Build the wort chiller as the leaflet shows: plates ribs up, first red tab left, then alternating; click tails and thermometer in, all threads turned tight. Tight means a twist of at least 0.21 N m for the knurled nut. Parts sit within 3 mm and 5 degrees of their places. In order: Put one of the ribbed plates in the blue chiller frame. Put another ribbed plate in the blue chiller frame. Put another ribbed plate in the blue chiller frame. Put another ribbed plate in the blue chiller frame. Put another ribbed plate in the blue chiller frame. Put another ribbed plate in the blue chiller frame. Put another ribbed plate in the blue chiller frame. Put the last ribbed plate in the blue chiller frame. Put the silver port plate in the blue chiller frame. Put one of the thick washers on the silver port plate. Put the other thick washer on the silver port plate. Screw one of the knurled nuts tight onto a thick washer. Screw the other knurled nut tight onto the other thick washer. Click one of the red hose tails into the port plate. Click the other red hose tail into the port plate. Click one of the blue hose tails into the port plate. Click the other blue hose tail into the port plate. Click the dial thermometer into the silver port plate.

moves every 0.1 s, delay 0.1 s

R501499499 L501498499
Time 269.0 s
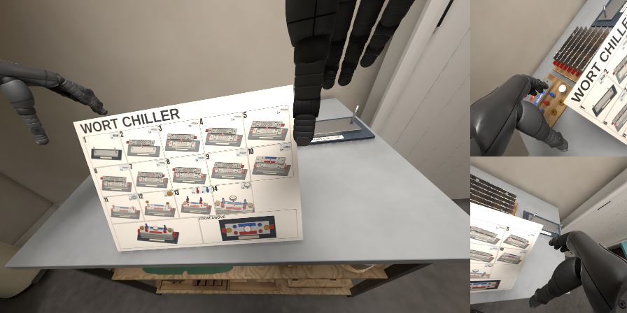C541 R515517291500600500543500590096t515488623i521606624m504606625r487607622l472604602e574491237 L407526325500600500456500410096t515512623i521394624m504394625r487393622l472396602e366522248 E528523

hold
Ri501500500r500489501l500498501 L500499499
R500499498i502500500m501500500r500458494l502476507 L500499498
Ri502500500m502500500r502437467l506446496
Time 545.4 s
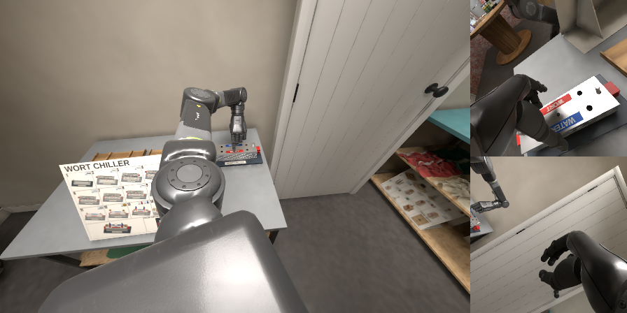C545 R610528270514574565459444572014t515532624i524561626m506561625r490540566l479539560e600539154 L491627404491600500493499600070t515512623i515399625m506456579r489460572l479462571e467557364 E567544

Lr500500498 B499500501
Lr500500496l500500496 B491504509
Lr500500498l500500498 B477510523
Lr500500498l500500498 B462515537
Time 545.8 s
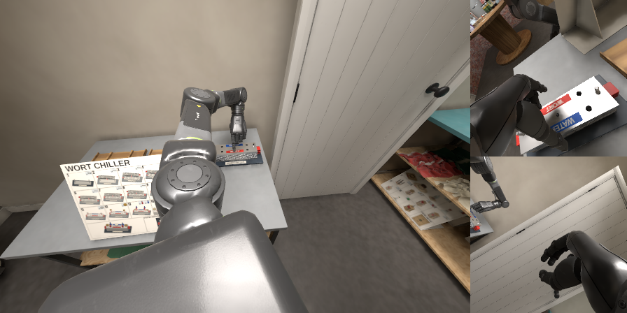C545 R609528270514574565460444572014t515532624i524561626m506561625r490540566l479539560e599539154 L491627404490600500494499600070t515512623i515399625m506456574r490460568l479462562e465557364 E567544

Ll500500499 B454518545
B454518545
B462515537
B477509522
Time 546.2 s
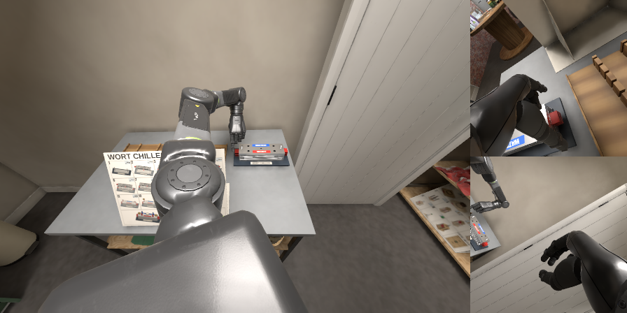C545 R608527270514574565459444572014t515532624i524561626m506561625r490540566l479539560e601539153 L491627404491600500493499600070t515512623i515399625m506456574r490460567l479461560e467557363 E567544

B489505511
B487508515
B474516528
B460523540
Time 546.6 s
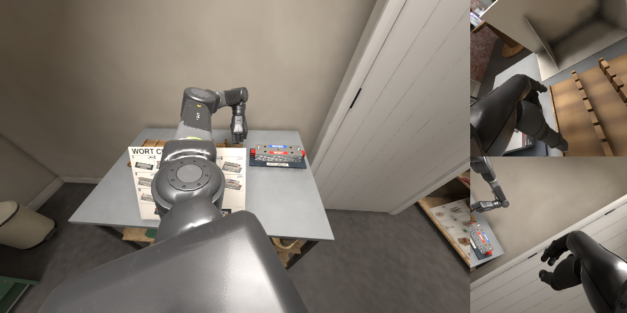C545 R611529269514574566460444572014t515532624i524561626m506561625r490540566l479539560e599540154 L492626404490600500494499600070t515512623i515399625m506456574r490460567l479461560e466557364 E567544

B455525545
B458523541
B469518531
B485509515
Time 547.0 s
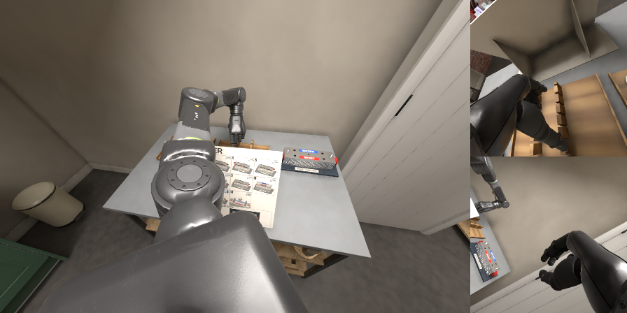C545 R608527270515574565459445572014t515532624i524561626m506561625r490540566l479539560e602539153 L491627403492600500493499600070t515512623i515399625m506456574r490460567l479461560e468557363 E567544

hold
hold
hold
hold
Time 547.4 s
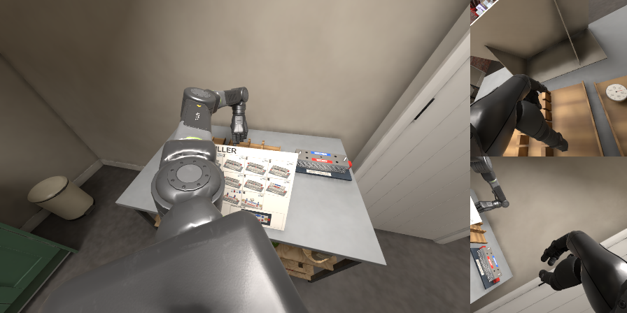C545 R611529269514574565460444572014t515532624i524561626m506561625r490540566l479539560e599540154 L492626403491600500494499600070t515512623i515399625m506456574r490460567l479461560e466557364 E567544

hold
hold
hold
hold
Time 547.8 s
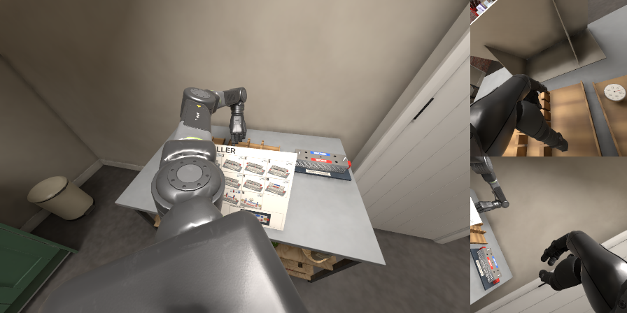C545 R609528270514574565459444572014t515532624i524561626m506562625r490540566l479539560e601539154 L491627404491600500493499600070t515512623i515399625m506456574r490460567l479461560e467557364 E567544

hold
hold
L492498495500493500500t500495501i500504500
L483497491501484500500t500490501i500510500
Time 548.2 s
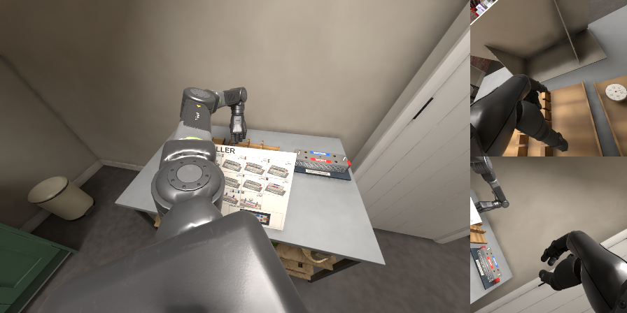C545 R610528270514574565460444572014t515532624i524561626m506561625r490540566l479539560e600539154 L491627404491600500494499600070t515512623i515399625m506456574r490460567l479461560e466557364 E567544

L468495484502472499500t500487501i500509500
L459493479502462499500t500488499i500506498
L450492475502455499500t500489493i500507490
L448492473502452498500t500488485i500511483e423481454
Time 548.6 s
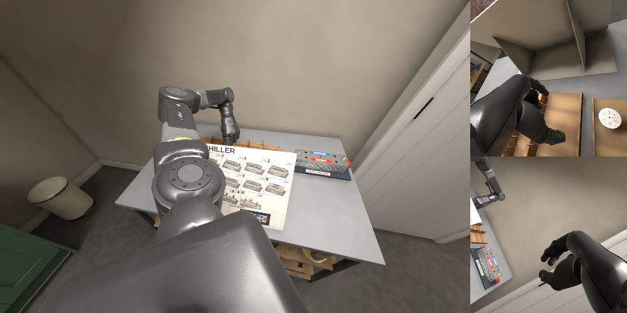C545 R610528270514574565459444572014t515532624i524561626m506562625r490540566l479539560e600539154 L481626398491600499460497592050t515498624i515410626m506456574r490460567l479461560e447553358 E567544

L447492472502450498500t501490484i501510484e426485445
L447492475502449498500t501491489i501509491e435487440
L444492490502450498500t501489495i501509497e451489445
L441492508502452499500t500495498i501503498m500500499r500500499l500499499e468493458
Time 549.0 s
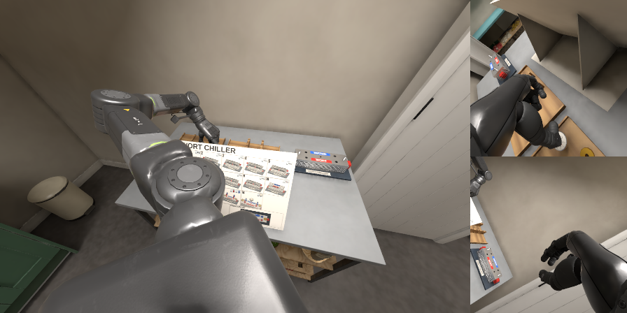C545 R610528270514574565459444572014t515532624i524561626m506562625r490540566l479539560e600539154 L460623388494600497411496546029t516484608i516424608m506456574r490460567l479461560e419546338 E567544

L438493524502452499500t500499499i500501500m501500500e480498470
L437493533502452499500t500499500i500502501m500500501e486506478
L436493536503452499500m500500501l501500500e489511483
L437493535503453500500t500497500
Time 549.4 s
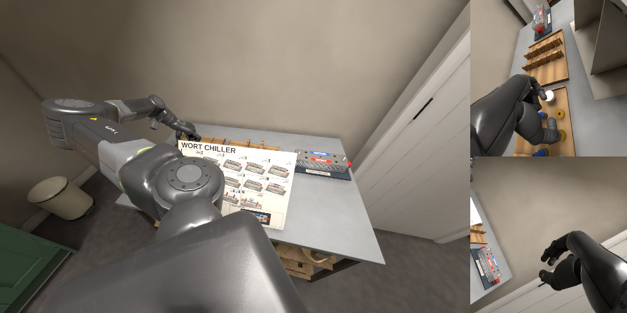C545 R610528270514574565459444572014t515532624i524561626m506561625r490540566l479539560e600539155 L436620396498600497402497480021t517479606i517429607m506456574r490460566l478461559e409545324 E567544

L442495532502457500500t500494499i501506498m500500499r500500499e498507495
L449498528502462500500t500499500i500500499m500500499r500500501e500509500
L468508519502475501500i500499500m500501500r500500501e501513502
L484516510501487501500m500500501
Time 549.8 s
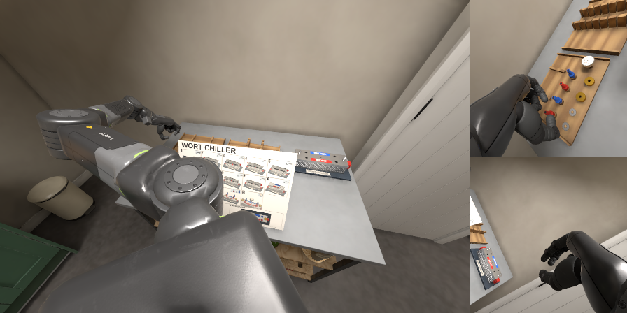C545 R610528270514574565459444572014t515532624i524561626m506561625r490540566l479539560e601540155 L412619409501600499431500428014t517474606i517433607m506456574r490460565l479461559e408549322 E567544

L497513504501496501500
hold
L502499499500500501500
hold
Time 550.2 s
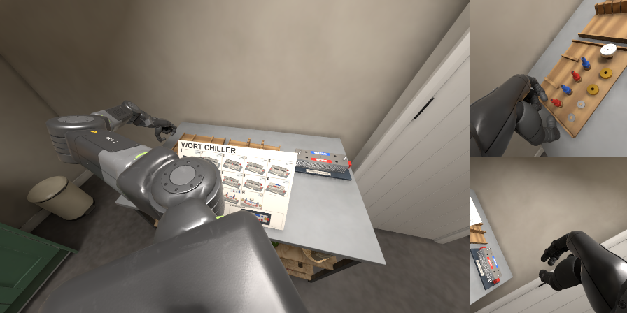C545 R610528270514574565459444572014t515532624i524561626m506561625r490540566l479539560e601539154 L407624411501600500440500420017t517476606i517431607m506457575r490460566l479461559e408552322 E567544

hold
L501505500500491500500
L501512500500480500500
L500521499500467501500
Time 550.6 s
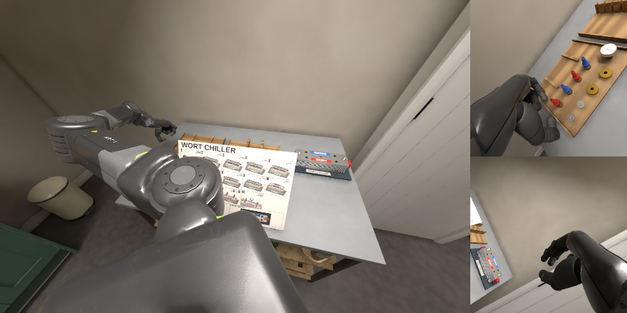C545 R610528270514574565459444572014t515532624i524561626m506561625r490540566l479539560e600539154 L407624412500600500444500417017t517476606i517431607m506457575r490460566l479461559e408552322 E567544

L501526499500459501500e508465510
L502527499501458501500e522457529
L501527500501461500500
L500527499501469500500
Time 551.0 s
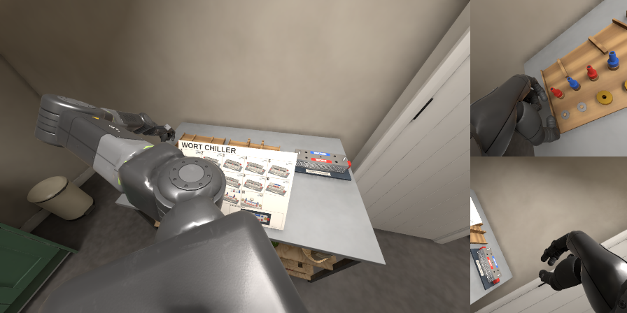C545 R610528270514574566459444572014t515532624i524561626m506562625r490540566l479539560e601539155 L407635412500600500492500400017t517476606i517431607m506457575r490460566l479461559e411540326 E567544

L500528499500480501500
L500522499500490501500
L500511500
L501502499
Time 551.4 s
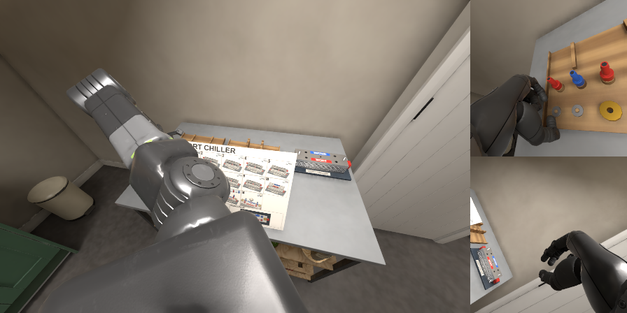C545 R610528270514574565459444572014t515532624i524561626m506561625r490540566l479539560e600539154 L406646411500600500523500403017t517476606i517431607m506457575r490460566l479461559e422537339 E567544

hold
hold
hold
L501499500
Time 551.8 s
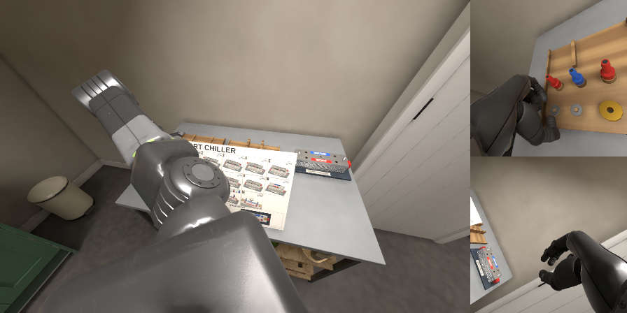C545 R610528270514574565459444572014t515532624i524561626m506562625r490540566l479539560e600539154 L407646411500600500523500403017t517476606i517431607m506457575r490460566l479461559e423537340 E567544

L501502500
L501507500
L502511500
L501510500
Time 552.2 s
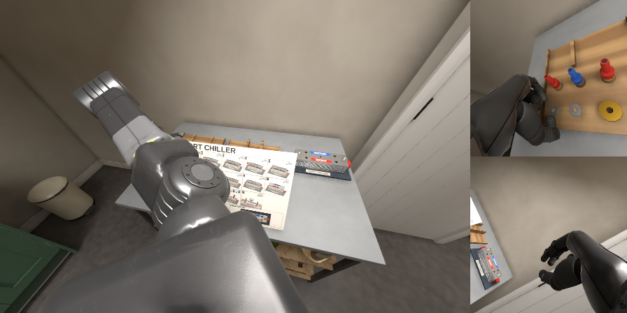C545 R610528270514574565459444572014t515532624i524561626m506561625r490540566l479539560e600539154 L407648411500600500523500403017t517476606i517431607m506457575r490460566l479461559e423539341 E567544

L501507500
hold
hold
L501498499
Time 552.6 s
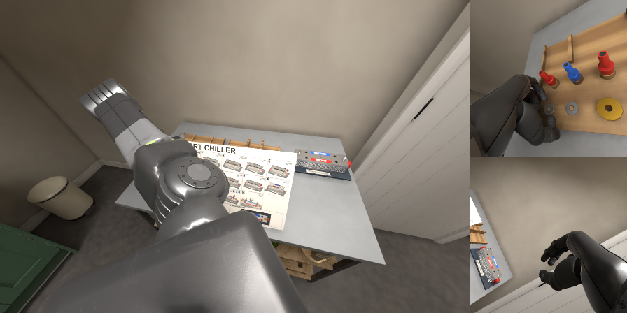C545 R610528270514574565459444572014t515532624i524561626m506561625r490540566l479539560e600539154 L407652411500600500523500403017t517476606i517431607m506457575r490460566l479461559e423542341 E567544

hold
Lt501498500i500502500
Lt501495500i500505500
hold
Li500505500
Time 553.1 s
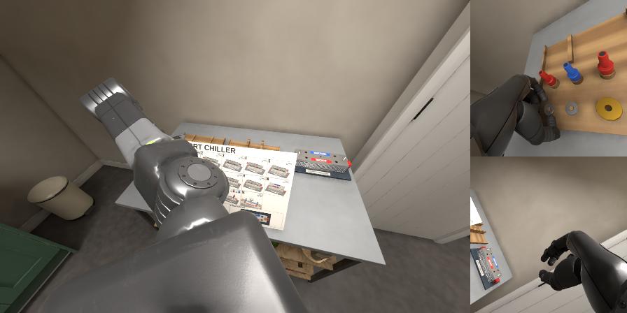C545 R610528270514574565459444572014t515532624i524561626m506562625r490540566l479539560e600539154 L407652411500600500523500403014t517474606i517433607m506457575r490460566l479461559e423542341 E567544

Lt500498500i501505500
Lt500498500i501505500
Lt500498500i501505500
Lt500500499i500501499m500500499r500500499
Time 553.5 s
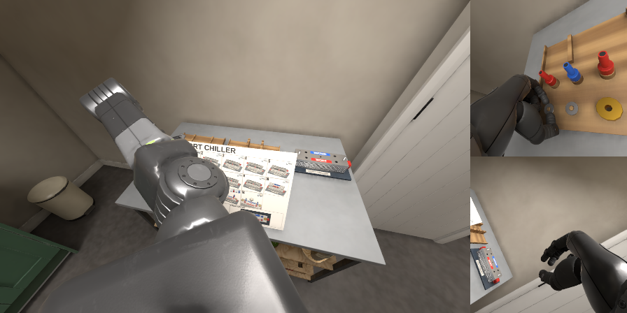C545 R610528270514574565459444572014t515532624i524561626m506561625r490540566l479539560e600539154 L407651411500600500523500403008t517471607i518438608m506457575r490460566l479461559e423542341 E567544

Lt500497498i500503498m500500497r500500497l500500498
Li500504497
Lt501495498i501505498m500500497r500500497l500500497
L501497500i501506498m500500497r500500497
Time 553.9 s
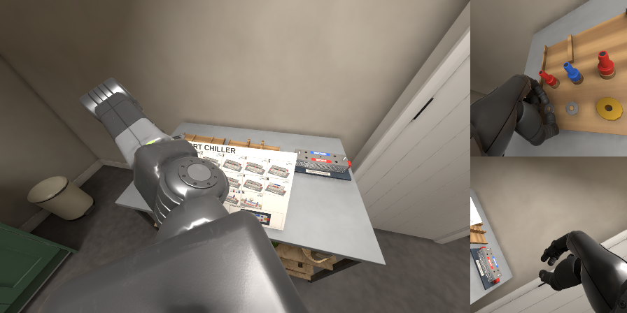C545 R610528270514574565459444572014t515532624i524561626m506562625r490540566l479539560e600539154 L407651411500600500523500403008t518470606i518438608m506456572r490460564l479461558e423542341 E567544

L501495500t500496498m500500497r500500497l501499498
L501491499m500500497r500500497l501499498
L501487499
L501480499i501506497m500500497r500500497l500500498
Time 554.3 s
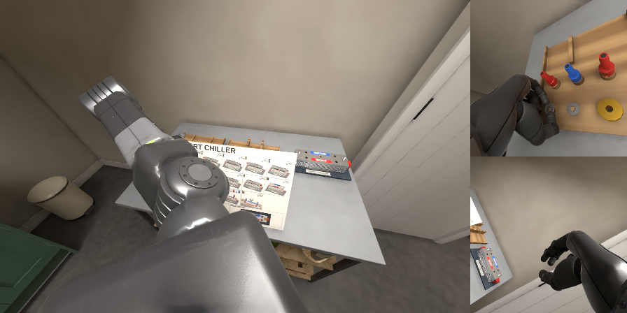C545 R610528270514574565459444572014t515532624i524561626m506562625r490540566l479539560e600539154 L407650411500600500523500403008t518470607i518438608m506456569r491460561l479460555e423541341 E567544

L501473500
L501459499m500500497r499499498l500500498
L504448500
L522451503500504500500
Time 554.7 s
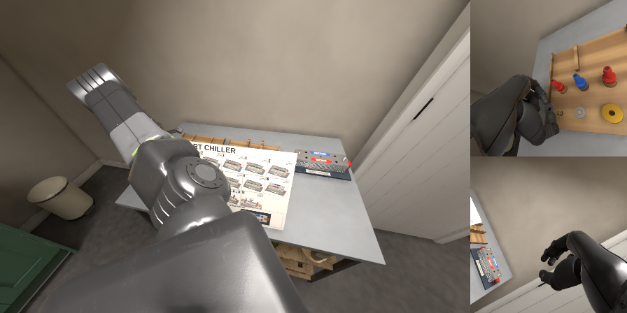C545 R610528270514574565459444572014t515532624i524561626m506561625r490540566l479539560e600539154 L407640411500600500523500403008t518470607i518438608m506456565r490460558l479460553e423532339 E567544

L543463506500509499500t499497498m500499498r500499499l500499499
L562479509500513499500
L570488511500514500500
L575494511499515500500r500498499
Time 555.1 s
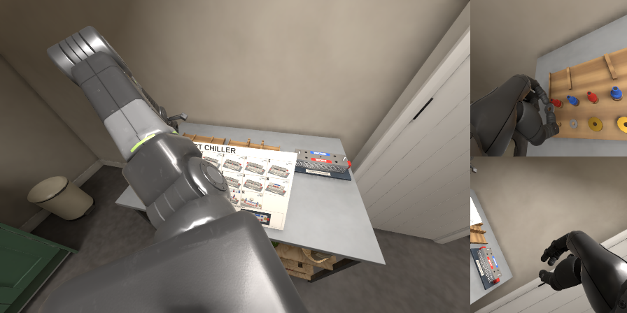C545 R610528270514574565459444572014t515532624i524561626m506562625r490540566l479539560e600539155 L421624414500600501513501401008t518470607i518438608m506456563r490459557l478459551e430518339 E567544

L574494511500515500500
L575493511500515499500
L574494510500515499500
L575493510500515499500
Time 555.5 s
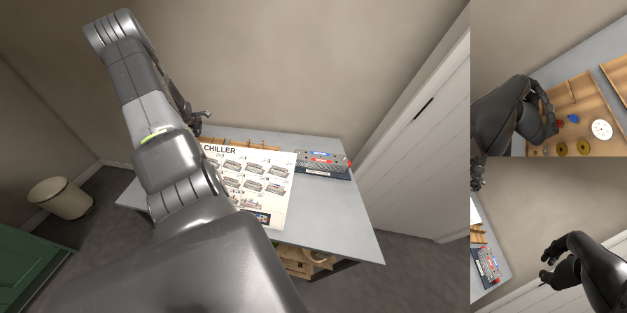C545 R610528270514574565459444572014t515532624i524561626m506562625r490540566l479539560e600539154 L450622418499600500493500400008t518470607i518438608m506455563r490457556l478459551e445513346 E567544

L574494509500516500500
L574493505500516500500
L574493500500516499500
L574492492501515499500
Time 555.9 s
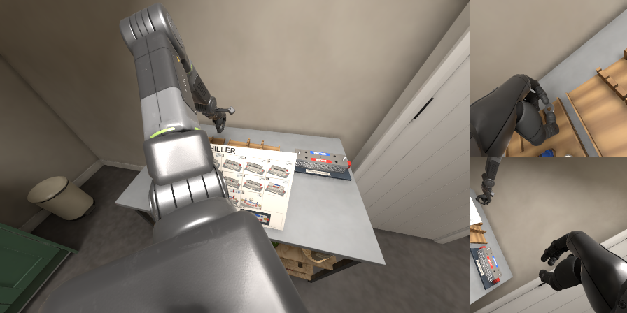C545 R610528270514574565459444572014t515532624i524561626m506561625r490540566l479539560e600539154 L479620422499600500471499404008t518470607i518438608m506455563r490457556l478459551e458512351 E567544

L573493486501515499500
L571493478500515499500
L569493474500515499500
L568492472500515499500
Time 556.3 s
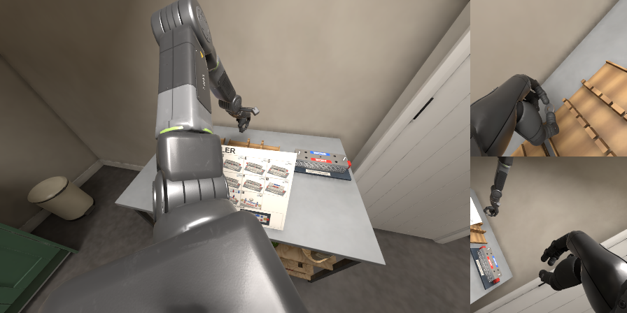C545 R610528270514574565460444572014t515532624i524561626m506561625r490540566l479539560e600539154 L509618417499600500452500413008t518470607i518438608m506455563r490457556l478459551e473510353 E567544

L568493470500515500500t498498498
L568493470500515500500i501505497m500500501r500500501l500500501
L567494470500515499500t499499499m500500502r500500502
L567493470500515499500t499498499
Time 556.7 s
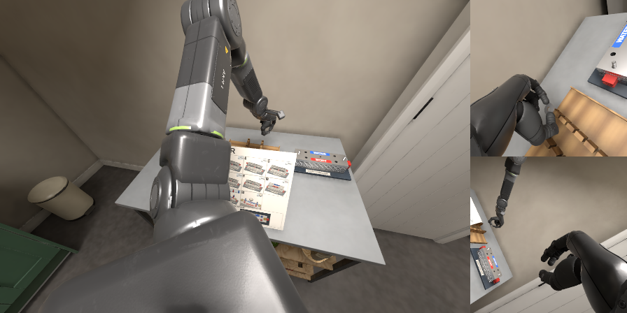C545 R609528270514574565459444572014t515532624i524561626m506561625r490540566l479539560e600539154 L537616406499600500434499425008t517470607i518438608m506455563r490457556l478459551e489507351 E567544

L566494471500515499500i501506497
L561499473500513499500t500497498r499500500
L551508477500511499500i501506497m500500499r499500499
L532520485500507500500r500500498l500500499
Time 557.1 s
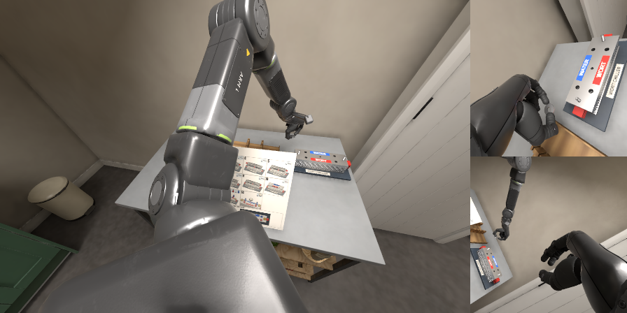C545 R609528270514574565460444572014t515532624i524561626m506561625r490540566l479539560e600539155 L563615395500600500421500439008t517470607i518438608m506455565r490457558l478459552e501509349 E567544

L513529494
L501531499500501499500m500500499
L498527500
L498516500
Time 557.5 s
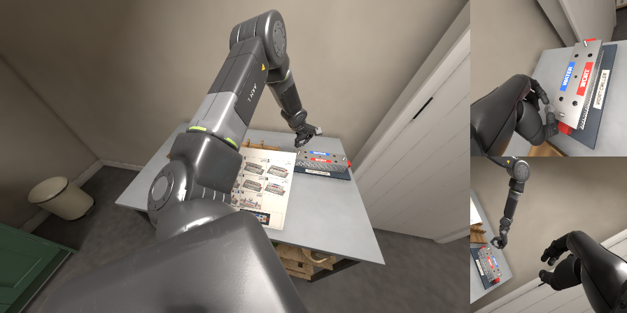C545 R609528270514574565460444572014t515532624i524561626m506561625r490540566l479539560e599539154 L572625391499600500417499445008t517470607i518438608m506455563r490457556l478459551e510517351 E567544

L499506499
hold
hold
hold
